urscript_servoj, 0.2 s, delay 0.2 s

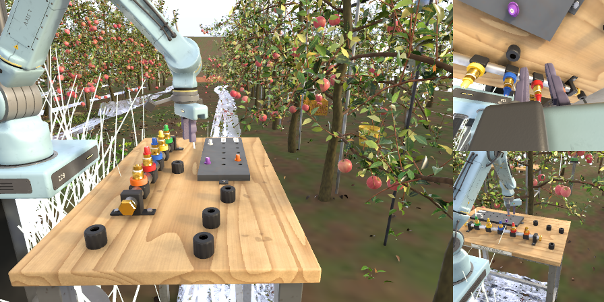R joints 24 34 24 108 -33 49 -37, 542 -57 967, 0 0 -100, 57 -82 0, 25. Torso joints 546. Camera 638 -800 1155, 1 95 -30, 100 -1 0
servoj([0.4223, 0.5951, 0.4180, 1.8796, -0.5673, 0.8624, -0.6432])
rq_move(166)
set_torso([0.546])

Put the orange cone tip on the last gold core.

servoj([0.2329, 0.8046, 0.3769, 1.5361, -0.6227, 1.0139, -0.6070])
